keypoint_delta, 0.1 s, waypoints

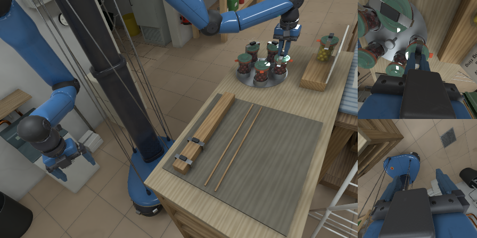R -470 584 365, 0 100 0, -86 0 -52, 94. L 375 584 870, 0 100 0, 83 0 -56, 15. Base. Camera 719, -14 73 67, 98 19 0

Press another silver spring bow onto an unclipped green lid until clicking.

R500499499 L499494500486500508510500492 B500500500
